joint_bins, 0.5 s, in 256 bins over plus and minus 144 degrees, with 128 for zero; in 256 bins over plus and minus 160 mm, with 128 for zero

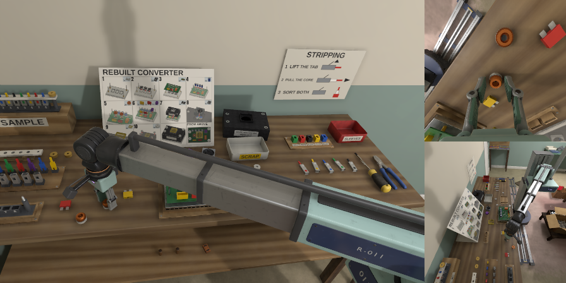R joints 31 86 190 185 0 -86 104, 764 -427 27, 0 0 -100, 71 -71 0, 38. Torso joints 660. Base. Camera 595 152 753, -18 -74 -64, -98 16 9

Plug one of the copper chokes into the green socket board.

128 128 128 128 128 128 128 0 128 128 128 128
